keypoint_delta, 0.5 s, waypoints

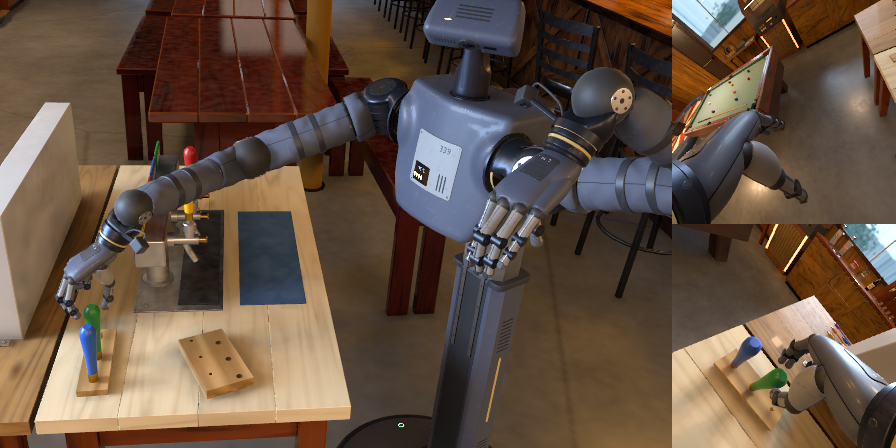R -438 831 1161, 0 100 0, -87 0 -49, 40, tips 15 20 124, 23 75 125, 6 75 125, -10 40 66, -21 39 59. L 249 441 791, 0 100 0, 83 0 56, 96, tips 15 12 123, 21 -106 124, 4 -106 125, -13 -107 122, -28 -104 102. Base. Camera 969, 3 47 88, 100 -6 0

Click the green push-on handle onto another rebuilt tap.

R500504500496501497505501502t500503501i500497501m500496501r500500500l500500501 L500500500 B500500500
